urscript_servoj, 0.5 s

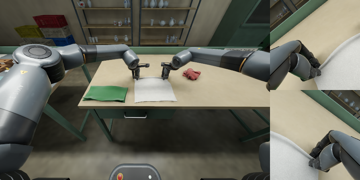R joints 92 66 -99 76 -88 42 -143, 692 -219 818, -1 9 -100, 100 -5 -2, 4, tips 16 31 124, 24 52 125, 6 51 125, -13 47 121. L joints 98 37 -97 65 -96 49 -125, 688 -17 819, -1 -8 -100, -100 5 1, 0, tips 16 -33 124, 24 -50 125, 6 -49 125, -13 -48 121. Torso joints 481. Base. Head 0 45. Camera 130 0 1238, 71 0 -71, 0 -100 0
servoj([1.6067, 1.1559, -1.7358, 1.3230, -1.5360, 0.7347, -2.4886]) # right
rq_move(245) # right
set_thumb([0.016, 0.031, 0.124]) # right
set_index([0.024, 0.052, 0.125]) # right
set_middle([0.006, 0.051, 0.125]) # right
set_ring([-0.013, 0.047, 0.121]) # right
servoj([1.7174, 0.6377, -1.6920, 1.1420, -1.6695, 0.8569, -2.1758]) # left
rq_move(255) # left
set_thumb([0.016, -0.033, 0.124]) # left
set_index([0.024, -0.050, 0.125]) # left
set_middle([0.006, -0.049, 0.125]) # left
set_ring([-0.013, -0.048, 0.121]) # left
set_torso([0.481])
set_base([0.000, 0.000, 0.0000])
set_head([0.0016, 0.7868])

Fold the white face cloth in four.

servoj([1.6259, 1.1812, -1.7367, 1.3594, -1.5499, 0.7508, -2.4615]) # right
rq_move(255) # right
set_thumb([0.021, 0.072, 0.106]) # right
set_index([0.022, 0.028, 0.114]) # right
set_middle([0.006, 0.041, 0.118]) # right
servoj([1.7383, 0.6612, -1.6949, 1.1874, -1.6843, 0.8632, -2.1444]) # left
set_thumb([0.022, -0.073, 0.105]) # left
set_index([0.022, -0.028, 0.113]) # left
set_middle([0.006, -0.038, 0.119]) # left
set_ring([-0.012, -0.048, 0.121]) # left
